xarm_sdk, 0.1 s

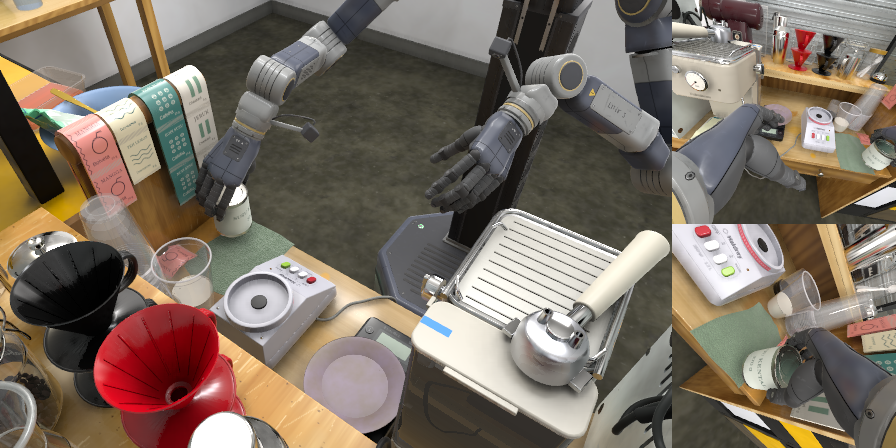R 610 -305 85, 7 -32 -95, 97 23 -1, 66, tips 16 9 125, 21 91 126, 4 89 125, -13 82 122, -27 85 110. L 471 41 216, 37 -63 -68, -90 -42 -11, 96, tips 15 9 124, 21 -102 125, 4 -103 125, -12 -103 122, -28 -100 104. Camera 1044 254 706, -57 -41 -71, -58 81 0
right.set_servo_cartesian([609.5, -305.2, 85.2, -179.7, 18.9, 103.7])
right.set_gripper_position(581)
right.move_thumb(16.1, 9.3, 124.6)
right.move_index(21.2, 90.6, 125.6)
right.move_middle(4.0, 89.3, 125.4)
right.move_ring(-12.7, 81.8, 121.9)
right.move_little(-27.3, 85.1, 109.5)
left.set_servo_cartesian([470.7, 40.8, 216.3, -170.7, -46.2, -72.1])
left.set_gripper_position(850)
left.move_thumb(15.0, 8.7, 124.1)
left.move_index(21.1, -102.3, 125.4)
left.move_middle(4.0, -102.6, 125.3)
left.move_ring(-12.5, -102.9, 121.6)
left.move_little(-28.0, -99.7, 104.3)

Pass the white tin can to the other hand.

right.set_servo_cartesian([599.6, -272.4, 116.3, -179.9, 18.2, 95.6])
right.set_gripper_position(449)
right.move_thumb(17.8, 45.4, 116.6)
right.move_index(20.2, 68.2, 124.5)
right.move_middle(4.7, 75.3, 124.0)
right.move_ring(-12.6, 81.2, 121.8)
right.move_little(-27.4, 85.9, 109.4)
left.set_servo_cartesian([472.1, 22.8, 213.5, -170.7, -53.4, -69.0])
left.set_gripper_position(849)
left.move_thumb(15.2, 8.9, 124.4)
left.move_index(21.0, -102.4, 125.5)
left.move_little(-28.0, -99.6, 104.3)
